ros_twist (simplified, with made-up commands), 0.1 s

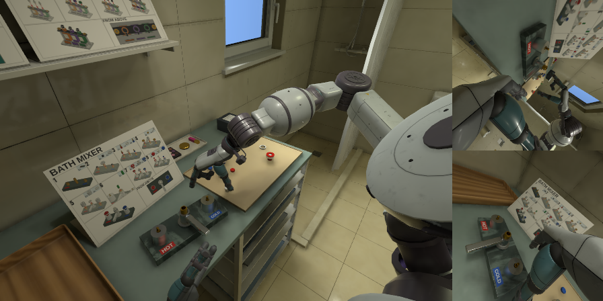R 694 -29 939, 1 -3 -100, 84 55 -1, 83, tips 21 -12 152, 24 127 154, 8 56 100. L 503 179 972, 7 -85 52, -45 44 78, 119, tips 21 14 152, 30 -130 154, 6 -130 154. Base. Camera 236 388 1504, 56 -61 -56, -75 -67 -1

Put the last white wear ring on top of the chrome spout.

right_twist: {linear: {x: 0.000, y: 0.000, z: 0.000}, angular: {x: 0.00, y: 0.00, z: 0.00}}
right_gripper: {position: 0.083}
right_thumb: {thumb_x: 0.000, thumb_y: 0.000, thumb_z: 0.000}
right_index: {index_x: -0.016, index_y: 0.008, index_z: -0.012}
right_middle: {middle_x: 0.005, middle_y: 0.001, middle_z: -0.016}
left_twist: {linear: {x: 0.000, y: 0.000, z: 0.000}, angular: {x: 0.00, y: 0.00, z: 0.00}}
left_gripper: {position: 0.119}
left_thumb: {thumb_x: 0.000, thumb_y: 0.000, thumb_z: 0.000}
left_index: {index_x: 0.000, index_y: 0.000, index_z: 0.000}
left_middle: {middle_x: 0.000, middle_y: 0.000, middle_z: 0.000}
cmd_vel: {linear: {x: 0.000, y: 0.000}, angular: {z: 0.00}}
